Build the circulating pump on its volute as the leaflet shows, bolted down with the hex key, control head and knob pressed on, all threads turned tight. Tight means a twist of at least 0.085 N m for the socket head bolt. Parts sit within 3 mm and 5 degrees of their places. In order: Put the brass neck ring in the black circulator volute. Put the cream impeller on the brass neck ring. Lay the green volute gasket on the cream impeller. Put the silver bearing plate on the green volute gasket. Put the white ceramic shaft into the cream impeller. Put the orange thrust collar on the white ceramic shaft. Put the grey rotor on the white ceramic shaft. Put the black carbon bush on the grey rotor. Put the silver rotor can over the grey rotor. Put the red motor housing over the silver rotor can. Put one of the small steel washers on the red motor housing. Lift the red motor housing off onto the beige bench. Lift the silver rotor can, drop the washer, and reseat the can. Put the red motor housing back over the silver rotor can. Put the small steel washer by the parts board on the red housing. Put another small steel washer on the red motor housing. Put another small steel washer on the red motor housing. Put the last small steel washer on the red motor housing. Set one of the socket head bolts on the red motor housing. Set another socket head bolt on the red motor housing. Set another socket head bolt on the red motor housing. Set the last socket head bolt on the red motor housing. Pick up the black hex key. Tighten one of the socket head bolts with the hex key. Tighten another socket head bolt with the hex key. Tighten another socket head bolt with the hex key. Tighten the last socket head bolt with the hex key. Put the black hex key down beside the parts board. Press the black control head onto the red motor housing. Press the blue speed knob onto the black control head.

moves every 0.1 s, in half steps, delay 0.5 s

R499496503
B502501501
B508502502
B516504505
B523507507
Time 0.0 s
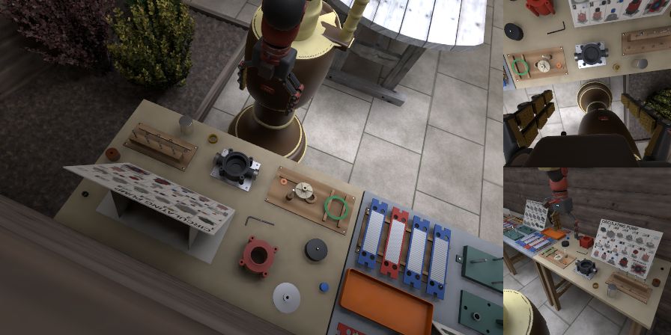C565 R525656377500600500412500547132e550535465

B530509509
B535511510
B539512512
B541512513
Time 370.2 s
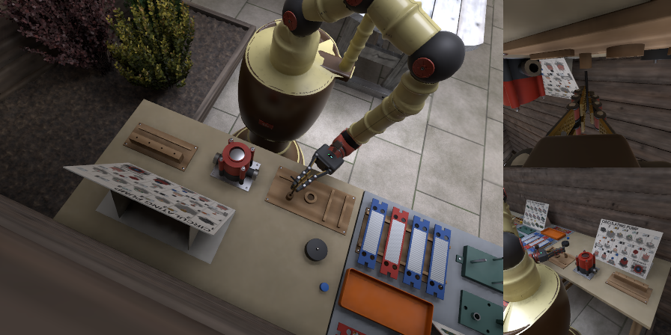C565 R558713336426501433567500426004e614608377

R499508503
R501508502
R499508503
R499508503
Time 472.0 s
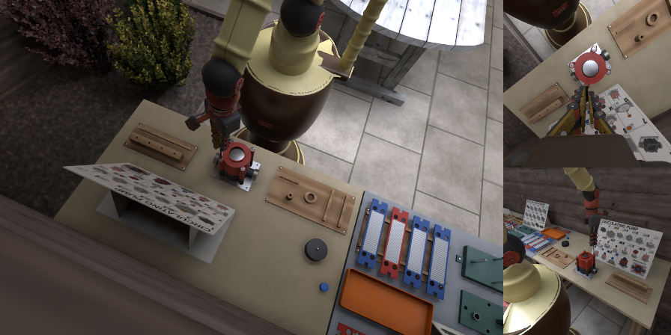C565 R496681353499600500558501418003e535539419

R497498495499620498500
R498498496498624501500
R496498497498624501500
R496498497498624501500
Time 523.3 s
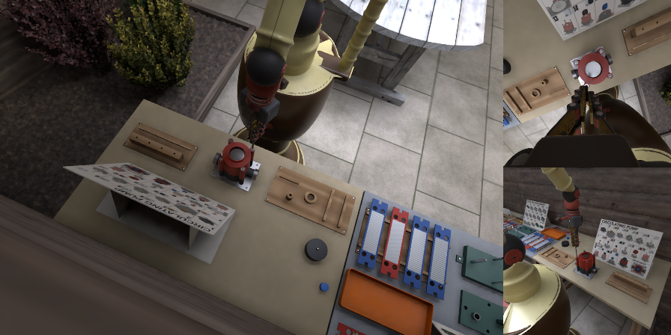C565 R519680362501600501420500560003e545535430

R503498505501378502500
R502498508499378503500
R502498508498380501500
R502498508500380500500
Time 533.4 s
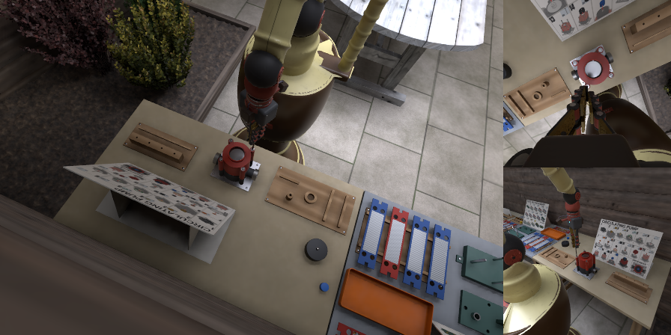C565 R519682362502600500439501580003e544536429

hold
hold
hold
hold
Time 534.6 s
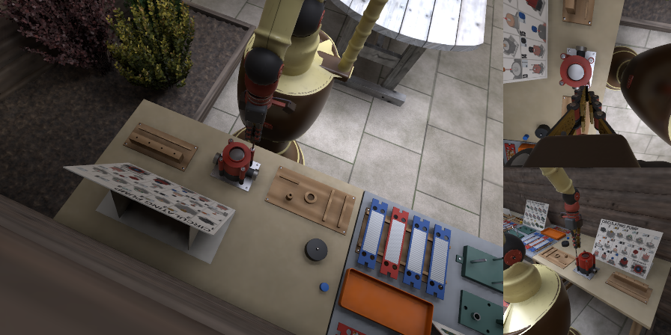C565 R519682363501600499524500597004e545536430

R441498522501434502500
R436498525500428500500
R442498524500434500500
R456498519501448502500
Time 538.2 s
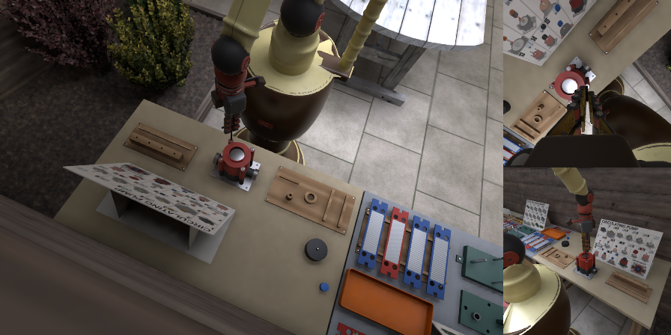C565 R501682370502600501458500591003e540536429

R497498504500538500500
R497498504500538500500
R499498503500538500500
R499498503500492500500
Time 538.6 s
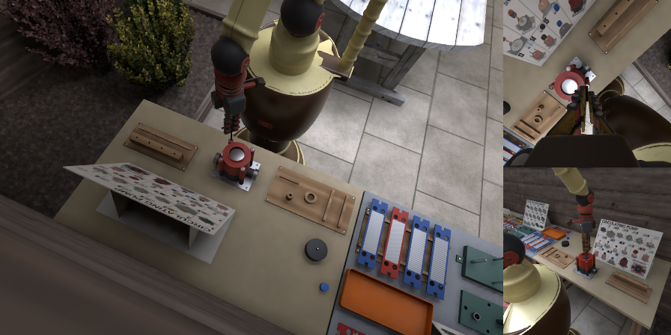C565 R501682370501600501461500592003e540536429

R501498502500478500500
hold
R499498503
hold
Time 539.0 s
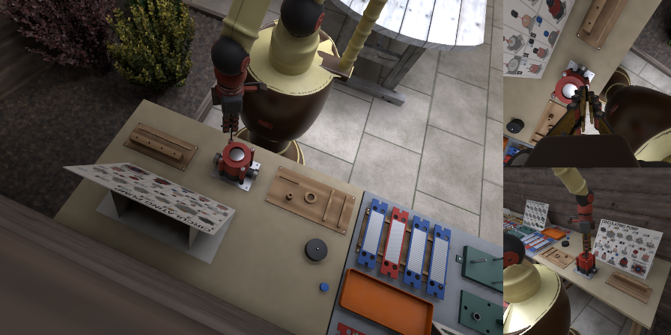C565 R501682370501600501486499599004e540536429

hold
R499496503498500501500
R500494504498498501500
R500488504
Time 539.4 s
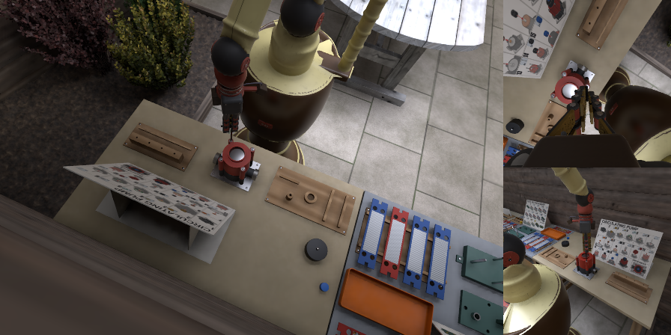C565 R501682370501600501483499598004e540536429

R501484502
R502480499500498500500
R505480488500494500500
R515484465500486500500
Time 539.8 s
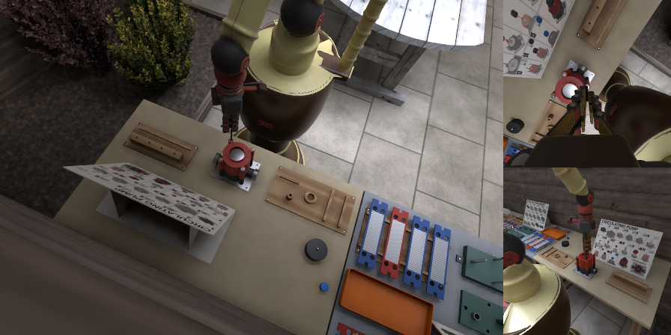C565 R501682370501600501483499599004e540536429

R525492437500478500500
R534498414499470498500
R537498408499466498500
R535496421497470499500
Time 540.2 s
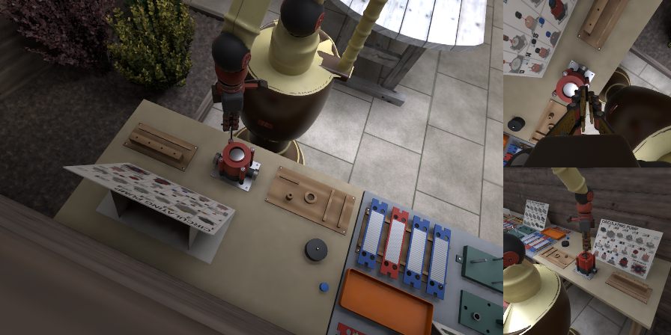C565 R501679370501600500482500598003e541535431

R526498441497476499500
R514508470496486497500
R506516490
R500518500
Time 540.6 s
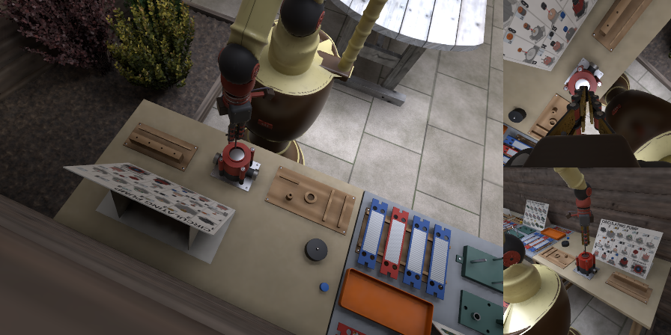C565 R506678358501600501467499594004e540536425

R499512503
hold
hold
hold
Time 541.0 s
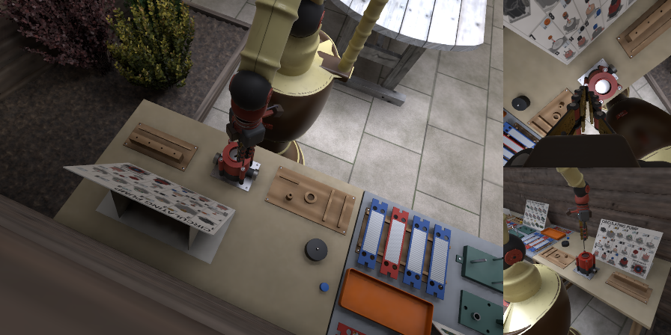C565 R511679344501600501451499587003e539538416

R497498504500514500500
R497498504500530500500
R497496504500538500500
R497496504500538500500
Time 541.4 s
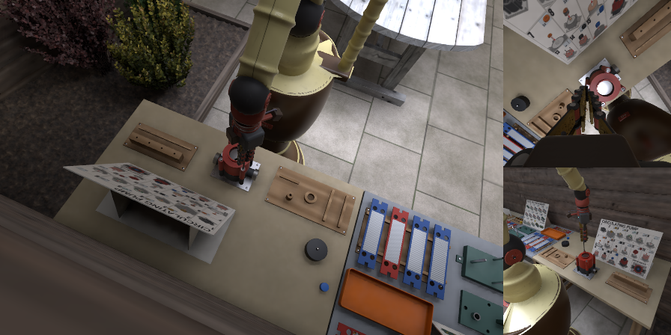C565 R512682344501600500451500587003e538539415

R498496505500540500500
R498496505498540501500
R499496503500490500500
hold
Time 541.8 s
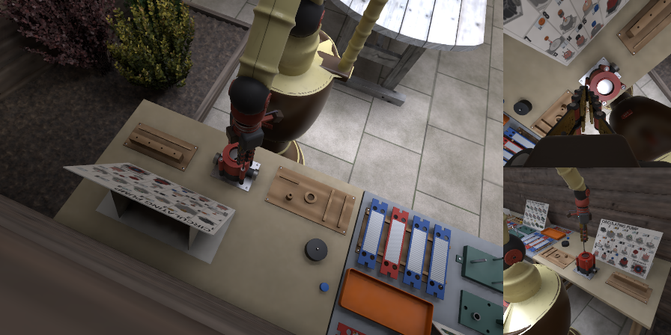C565 R511682344501600500460500592003e538539415

hold
R499498503
hold
hold
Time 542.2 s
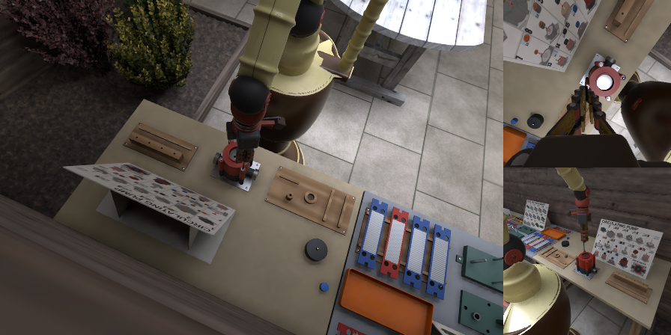C565 R511682345501600500486500599004e539539415

R499496503
R499494503500502500500
R499488503
R497484504
R492480506499498498500
R480480513499492498500
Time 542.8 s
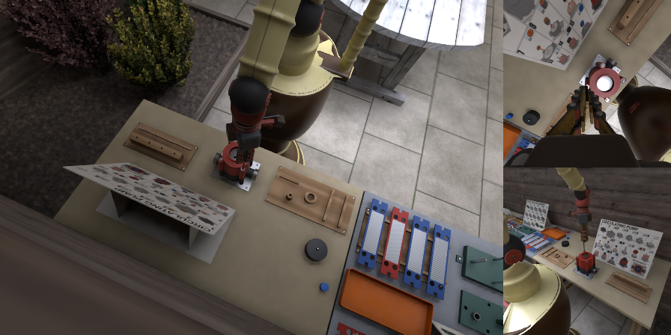C565 R511682344501600501475500597004e538539414

R453486522500482500500
R430494530501472502500
R424498531501470502500
R435500527501474502500
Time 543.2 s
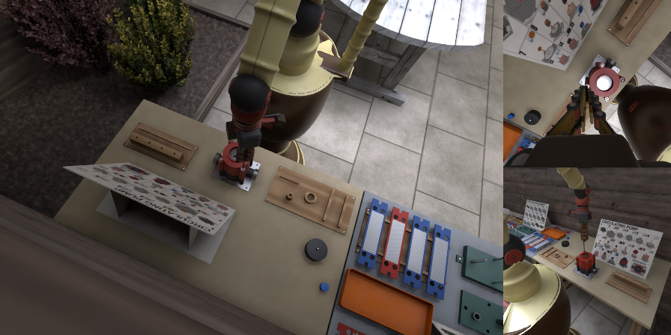C565 R511680345501600501476500597003e539539415

R460510519501484502500
R483518511
R497518504
R500510500
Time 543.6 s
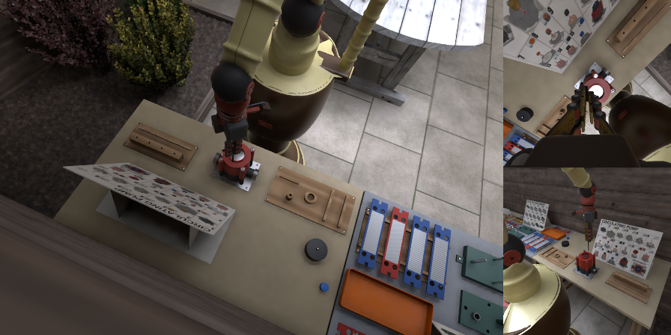C565 R501678349502600500462500592003e537538418

R501506502
hold
hold
R499506503498514501500
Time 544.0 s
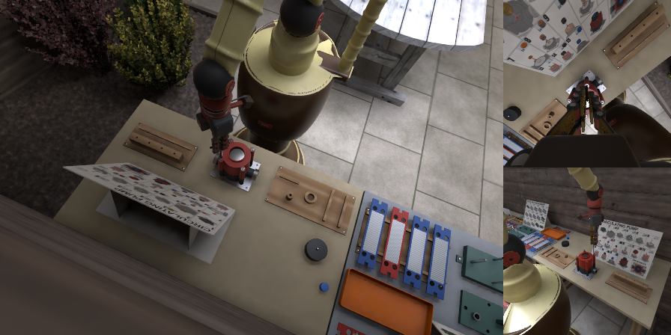C565 R493681352501600501453500588004e533539417

R499506503498530501500
R500506504498538501500
R500506504498540501500
R500506504500540500500
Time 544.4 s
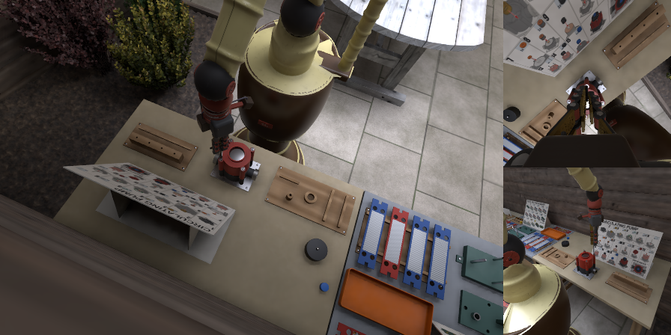C565 R493681352501600501453499588003e532540416

R500506504499540498500
R501504506500540500500
R501504506498540501500
R501504506500538500500
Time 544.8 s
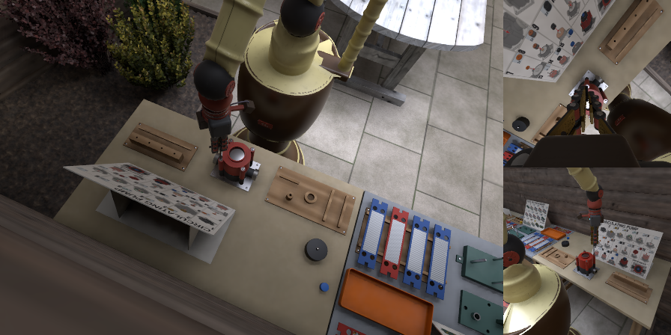C565 R493681352501600501472500596003e532540416

R501504506500538500500
R502504504500540500500
R503504505500540500500
R503504505500540500500
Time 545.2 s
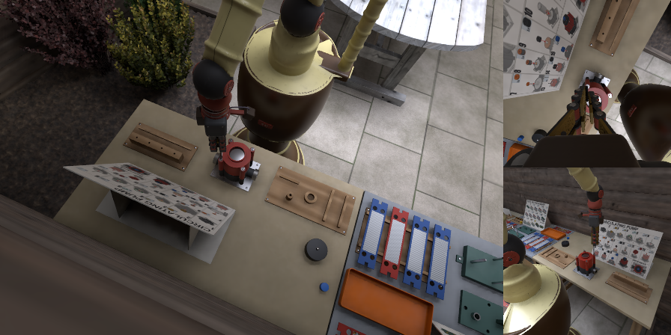C565 R493681352502600500500500600003e532540417

R503504505500540500500
R502504504500538500500
R502500504500538500500
R502498504500540500500
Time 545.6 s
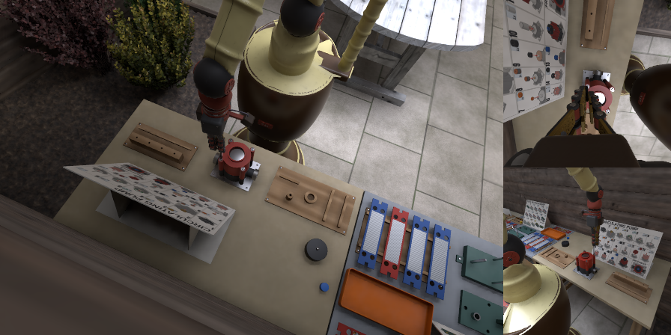C565 R493681353501600500527500596003e533539417

R502498504500540500500
R502498504499540498500
R499498503500492500500
hold
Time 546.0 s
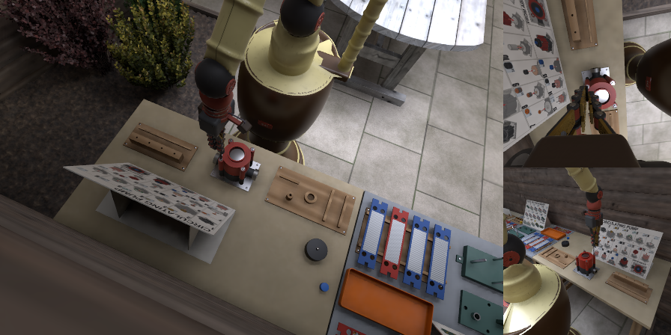C565 R494682353501600500552500585003e533539417

hold
hold
hold
R499496503500502500500
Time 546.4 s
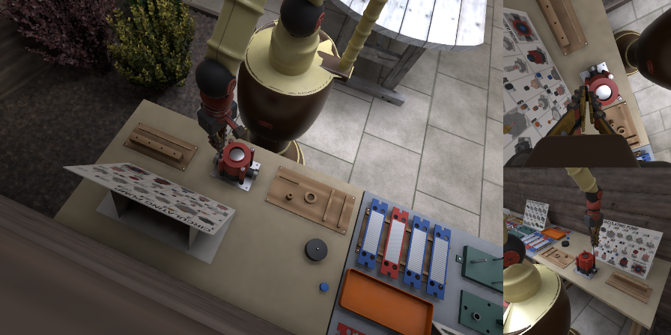C565 R494682353501600500571499570004e533539417

R499494503498502501500
R500490504498502501500
R502484504
R503474501500498500500
R510466497500492500500
R541464487500476500500
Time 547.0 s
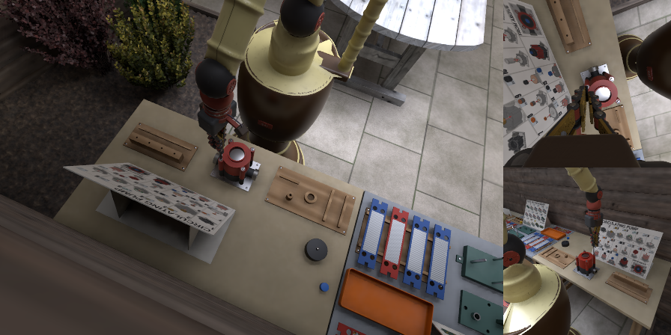C565 R494682353501600500563499577004e533539417

R574472477500458500500
R599490466500442500500
R611508462501434497500
R615526462501432497500
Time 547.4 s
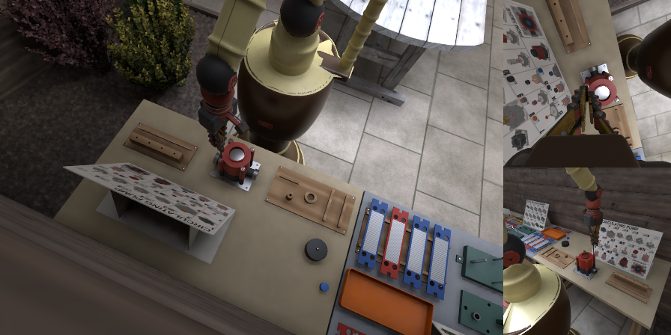C565 R494679353501600499563500577003e534538420

R612538464501434497500
R608548465498436496500
R604554466498436496500
R598560467498440496500
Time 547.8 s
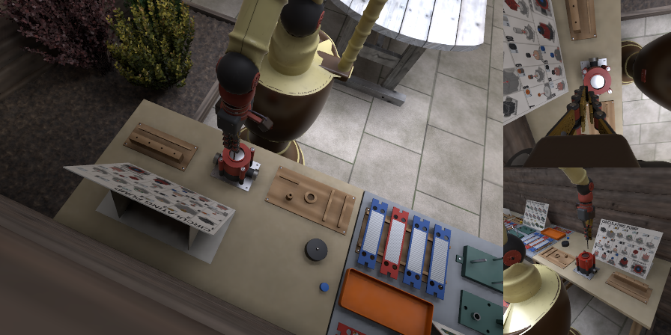C565 R507674349500600499540501591003e540537422

R591564470498446496500
R574562477498456496500
R557554484499466498500
R534540491499478498500
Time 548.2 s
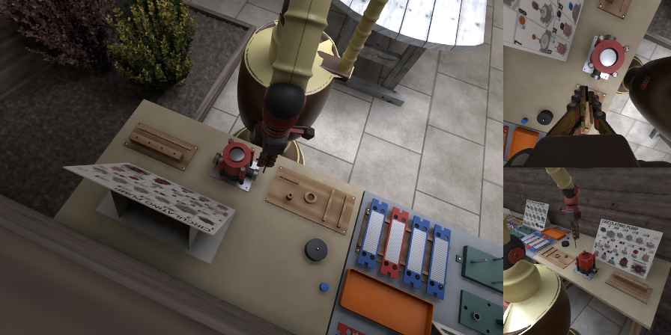C565 R530682340500600501494499600004e545539414

R518526495499488498500
R507512501
hold
hold
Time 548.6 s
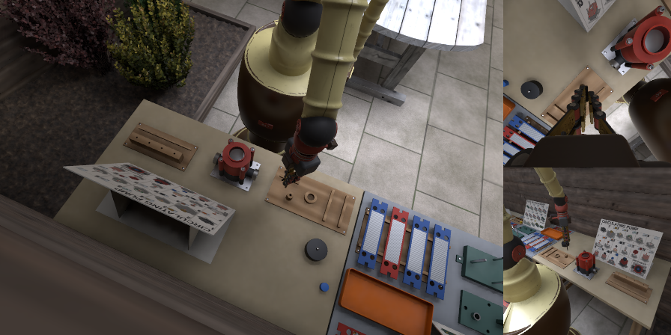C565 R549695334500600501457499590003e550545401

hold
hold
hold
hold
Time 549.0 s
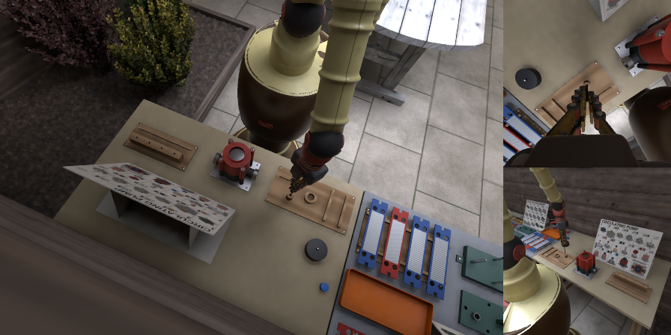C565 R554702332500600501447499585003e552549395

R496496502
hold
hold
hold
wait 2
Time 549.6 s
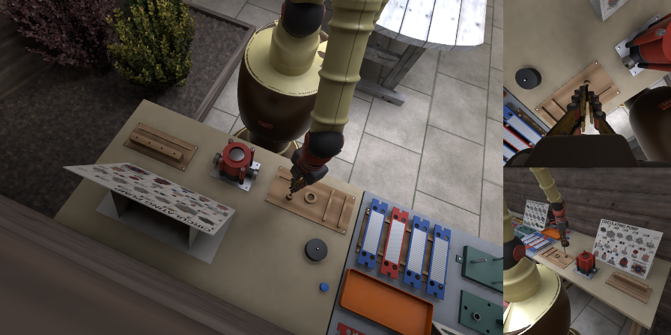C565 R554702332501600501447499585003e552549395

hold
R499498503
R499502503
R499504503
R499506503
R499506503
R499508503
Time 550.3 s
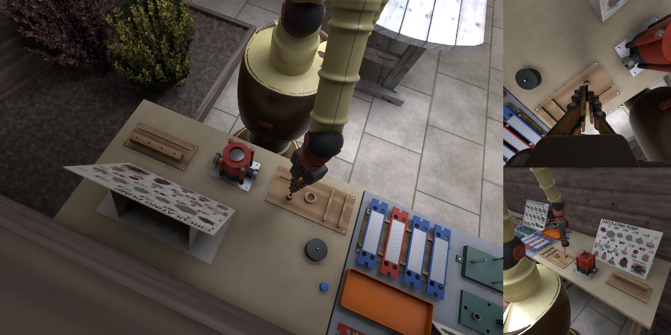C565 R554702332501600501447499585003e552549395

R499508503
R499508503
R499506503
R499506503
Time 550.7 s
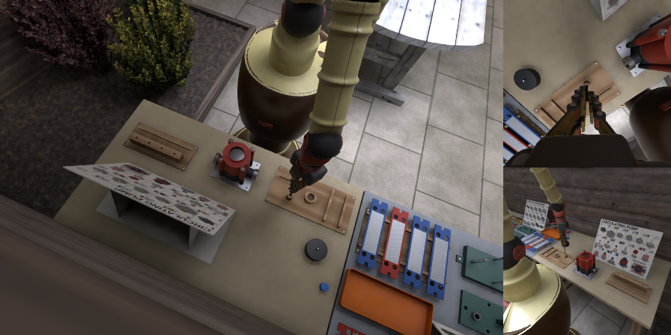C565 R554703332501600501447499585003e552549395

R499506503
R499504503
R498502501
hold
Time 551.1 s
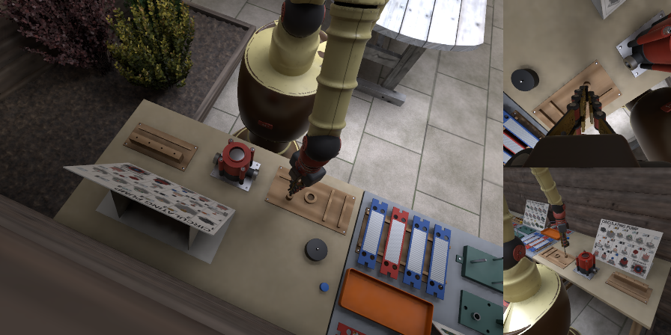C565 R554706332501600501447499585003e552551393

hold
hold
R500506504
R500514504
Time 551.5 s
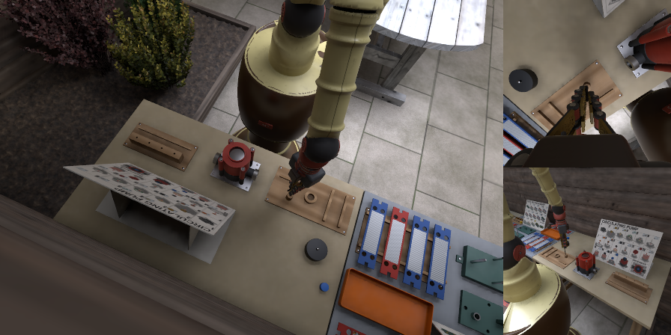C565 R554707332501600501447499585003e552552392

R499520503
R498518501499500498512
hold
R499500503
hold
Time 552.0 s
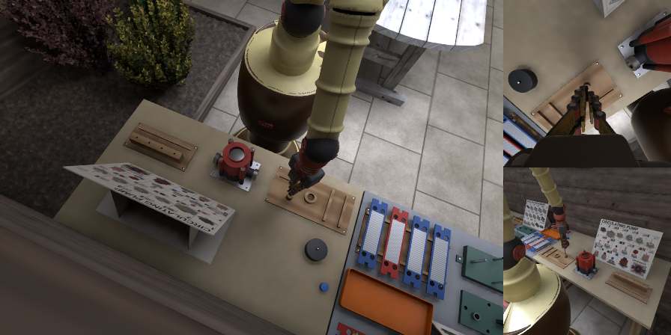C565 R554709332501600501447499585003e552552391

hold
R499496503
hold
hold
